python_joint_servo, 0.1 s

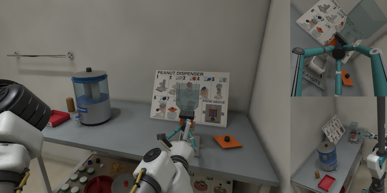R joints 132 137 -126 134 125 -13 16, 505 -460 132, 97 25 0, 24 -94 25, 22, tips 0 -18 198, 15 8 199, -15 9 199. Torso joints 214. Base. Camera -64 -648 480, 79 51 -35, 54 -84 -3
arm.servo_j([2.307, 2.393, -2.202, 2.341, 2.179, -0.231, 0.271])
arm.gripper.move(0.022)
arm.move_thumb(0.000, -0.018, 0.198)
arm.move_index(0.015, 0.008, 0.199)
arm.move_middle(-0.015, 0.009, 0.199)
torso.move(0.214)
base.move(0.000, 0.000, 0.000)

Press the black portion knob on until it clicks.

arm.servo_j([2.301, 2.364, -2.218, 2.341, 2.171, -0.191, 0.275])
arm.gripper.move(0.007)
arm.move_thumb(0.000, -0.005, 0.194)
arm.move_index(-0.004, -0.002, 0.191)
arm.move_middle(0.004, -0.002, 0.191)
